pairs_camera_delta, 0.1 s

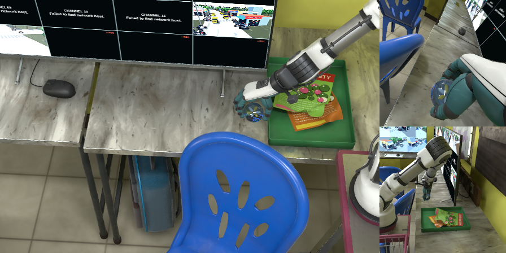R 188 -35 1742, -1 66 75, -97 -19 14, 53, tips 15 13 124, 22 79 125, 4 83 125, -13 80 122. Camera 1490, 0 -59 -81

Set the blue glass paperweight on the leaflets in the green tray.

position x=+10 y=-5 z=+3 grip=-15 thumb thumb_x=+0 thumb_y=+33 thumb_z=-8 index index_x=-1 index_y=-18 index_z=-4 middle middle_x=+1 middle_y=-14 middle_z=-3 ring ring_x=+1 ring_y=-6 ring_z=-1
